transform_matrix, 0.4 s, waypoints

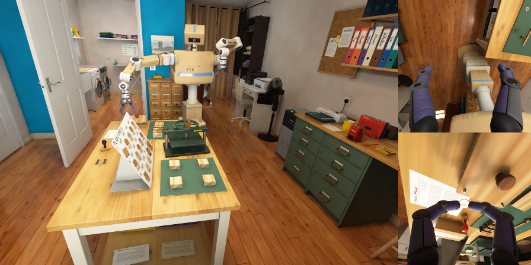R 328 -659 908, 21 5 -98, -22 98 0, 13, tips 0 -16 130, 0 14 130. L 389 128 1183, 0 0 -100, 0 -100 0, 126, tips 0 75 146, 0 -74 147. Base. Camera 1922 -651 1464, -85 33 -41, 34 94 5
right matrix: -0.953 -0.220 0.210 0.328 -0.215 0.975 0.048 -0.659 -0.215 0.000 -0.977 0.908; gripper: 0.013; thumb: 0.000 -0.016 0.130; index: 0.000 0.014 0.130
left matrix: 1.000 0.000 -0.002 0.389 0.000 -1.000 0.002 0.128 -0.002 -0.002 -1.000 1.183; gripper: 0.126; thumb: 0.000 0.075 0.146; index: 0.000 -0.074 0.147
base: 0.000 0.000 0.000

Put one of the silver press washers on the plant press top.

right matrix: -0.953 -0.221 0.208 0.326 -0.214 0.975 0.054 -0.657 -0.215 0.007 -0.977 0.901; gripper: 0.000; thumb: 0.000 -0.013 0.129; index: 0.000 0.010 0.128
